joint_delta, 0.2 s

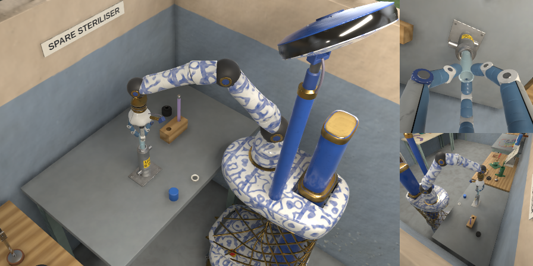R joints -37 33 -6 82 3 65 -49, 495 288 257, 0 0 -100, 17 99 0, 17, tips 0 -16 146, 14 8 146, -15 9 146. Torso joints 565. Base. Camera -307 1059 1462, 38 -56 -73, -80 -59 4

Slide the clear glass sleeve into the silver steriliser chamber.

R502520504530501448500485t500512494i483492490m517491491 B500500500
